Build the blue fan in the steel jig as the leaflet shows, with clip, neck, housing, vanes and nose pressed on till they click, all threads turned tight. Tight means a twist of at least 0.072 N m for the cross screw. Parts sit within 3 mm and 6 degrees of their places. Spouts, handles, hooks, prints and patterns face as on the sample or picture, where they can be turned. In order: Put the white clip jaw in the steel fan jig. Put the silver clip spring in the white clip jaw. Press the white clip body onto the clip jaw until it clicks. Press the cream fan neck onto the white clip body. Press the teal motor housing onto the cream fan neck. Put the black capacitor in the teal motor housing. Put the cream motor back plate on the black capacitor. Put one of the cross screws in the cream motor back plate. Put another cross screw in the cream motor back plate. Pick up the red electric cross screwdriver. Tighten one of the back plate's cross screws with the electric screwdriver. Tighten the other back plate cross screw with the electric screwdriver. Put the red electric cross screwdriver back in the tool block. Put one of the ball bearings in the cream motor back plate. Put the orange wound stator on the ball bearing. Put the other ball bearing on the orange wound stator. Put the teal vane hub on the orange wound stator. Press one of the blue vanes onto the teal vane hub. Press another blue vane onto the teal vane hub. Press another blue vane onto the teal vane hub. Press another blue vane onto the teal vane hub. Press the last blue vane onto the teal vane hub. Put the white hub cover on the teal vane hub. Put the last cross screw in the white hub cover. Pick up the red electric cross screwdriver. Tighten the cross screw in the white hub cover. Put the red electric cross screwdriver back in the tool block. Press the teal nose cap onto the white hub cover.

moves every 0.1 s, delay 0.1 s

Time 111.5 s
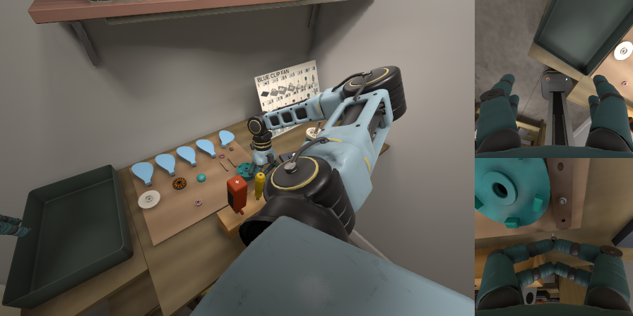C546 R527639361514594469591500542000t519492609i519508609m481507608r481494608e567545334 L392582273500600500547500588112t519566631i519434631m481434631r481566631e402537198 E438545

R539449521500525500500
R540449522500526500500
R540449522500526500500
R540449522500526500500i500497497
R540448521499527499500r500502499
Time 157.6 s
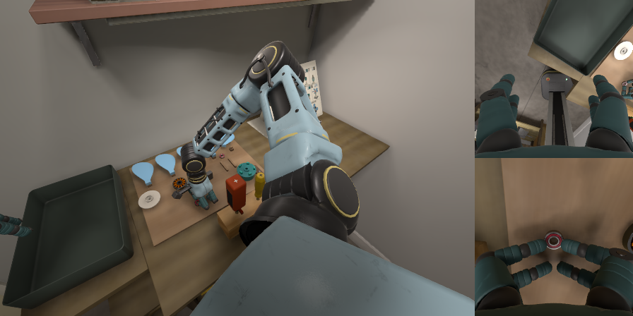C546 R467651344500600500432500574017t519484609i519516609m481511609r481490609e520540350 L392583273500600500547500588112t519566631i519434631m481434631r481566631e403537198 E438545

Rm500495500r500505500
Rm500495500
Rt500503499i500496498m500497498r500503498
Rt500507496i500490494m500492493r500508493
Rt500510494i500486491m500488489r500513489
Rt500508495i500488493m500491492r500510491
hold
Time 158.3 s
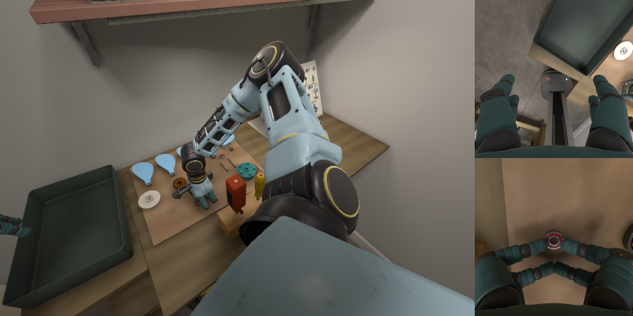C546 R467651344500600500432500574015t519485609i519516608m481506608r481495608e520540350 L392583273500600500547500588112t519566631i519434631m481434631r481566631e403537198 E438545

Ri500488492m500491493
Ri500487492m500490492r500510492
Ri500487491
hold
Rt500509494r500510491
Ri500486490m500489491r500511491
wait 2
Ri500485489m500488490r500511490
R500499498t500510493
R500498498r500512489
R501496499
R506490502i500484488m500488489
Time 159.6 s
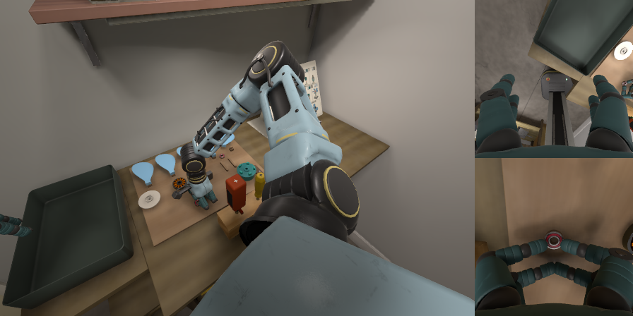C546 R467651343500600500432500574015t519485609i519516609m481506608r481496608e519540350 L392583273500600500547500588112t519566631i519434631m481434631r481566631e403537198 E438545

R514484505500501500500
R529478511501505500500e543495496
R541473516501508500500e556494491
R548471517500511500500e552480484
R551471517500513499500e537463478
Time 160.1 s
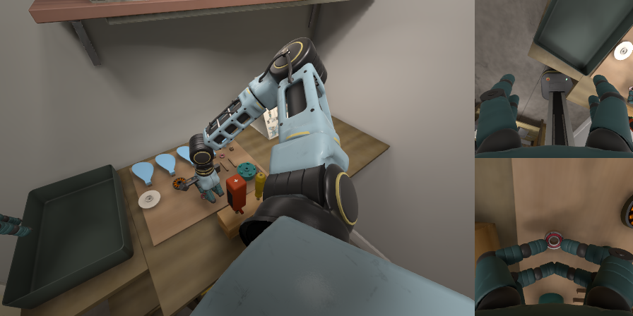C546 R475643347500600501436499577015t519485609i519516609m481506608r481496608e534538349 L392582273500600500547500588112t519566631i519434631m481434631r481566631e403537198 E438545

R554470519500515498500e525451472
R557469522500516498500
R558468523500517498500
R559467523501517498500
R558467523501516498500
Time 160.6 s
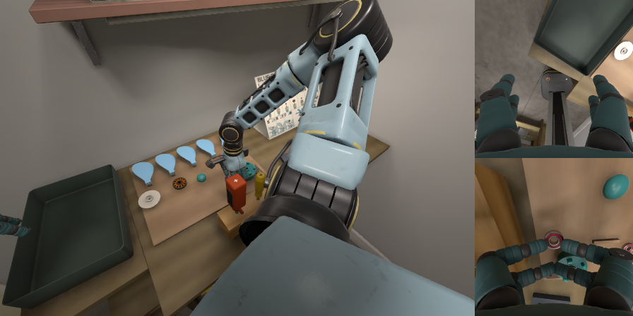C546 R498631356500600500453500588015t519485609i519516609m481506608r481496608e547520337 L392582273500600500547500588112t519566631i519434631m481434631r481566631e403537198 E438545

R558467523501516498500
R558468523500516498500
R558468523500516499500
R558468523500516499500
R558467523500516499500
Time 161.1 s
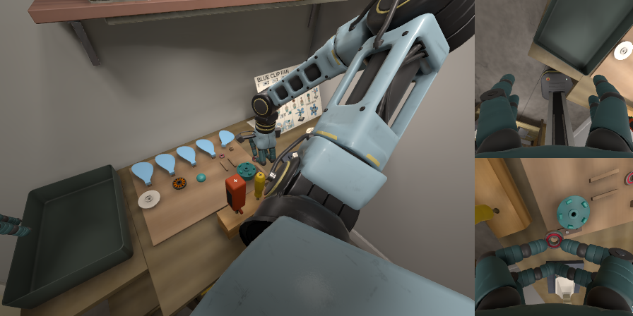C546 R525616367501600500478500597015t519485609i519516609m481506608r481496608e560511319 L392582273500600500547500588112t519566631i519434631m481434631r481566631e402537198 E438545

R558467522500516498500e519502480
R557467522500516498500
R557467522500516498500
R558467523500516498500
R558468523501516498500
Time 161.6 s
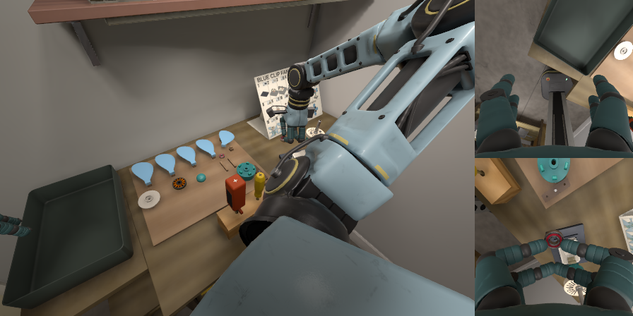C546 R546604376502600499499501600015t519485609i519516609m481506608r481496608e566512313 L392582273500600500547500588112t519566631i519434631m481434631r481566631e402537198 E438545

R558469522501516498500
R555473521501514498500
R551480520500512499500
R539493515500508499500
R526504510500505499500
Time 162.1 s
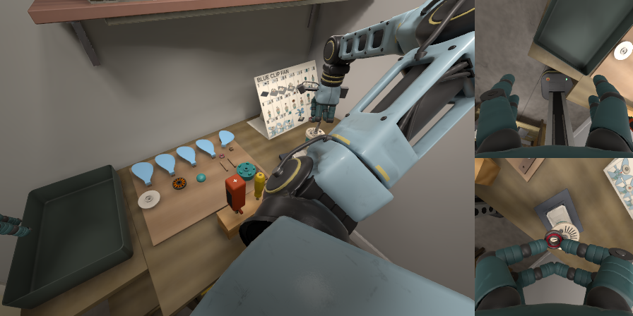C546 R570592386503600499520501598015t519485609i519516609m481506608r481496608e568515313 L391582273500600500547500588112t519566631i519434631m481434631r481566631e402537198 E438545

R514507504
hold
R502500499
hold
hold
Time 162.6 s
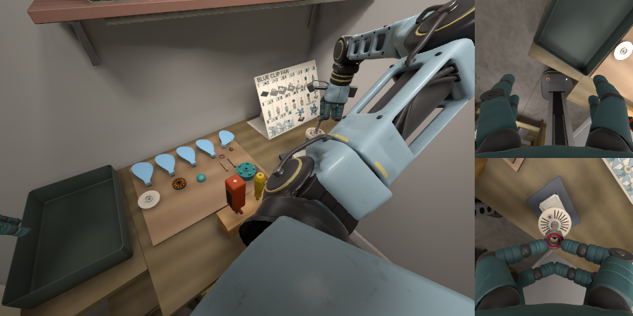C546 R577594389503600498524501597015t519485609i519516609m481506608r481496608e569518316 L391582273500600500547500588112t519566631i519434631m481434631r481566631e402537198 E438545

hold
R501501499
R501503499501500500500
R501504499
R500504499
R500503499
